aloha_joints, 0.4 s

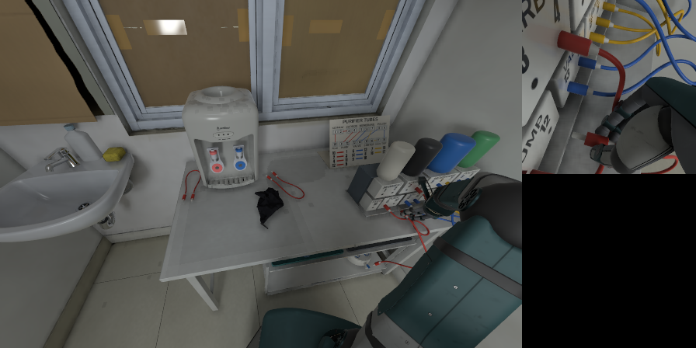R joints 36 29 99 26 54, 563 -316 792, 31 38 -87, 18 -92 -34, 8, tips 14 33 124, 20 56 126, 4 55 126. Torso joints 437. Base. Camera 22 190 1397, 73 15 -66, 20 -98 0
[0.622, 0.508, 1.736, 0.448, 0.941, 0.08, 0.014, 0.033, 0.124, 0.020, 0.056, 0.126, 0.004, 0.055, 0.126, 0.437, 0.000, 0.000, 0.000]

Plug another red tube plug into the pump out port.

[0.621, 0.510, 1.735, 0.449, 0.942, 0.00, 0.017, 0.048, 0.119, 0.020, 0.045, 0.122, 0.004, 0.050, 0.123, 0.437, 0.000, 0.000, 0.000]
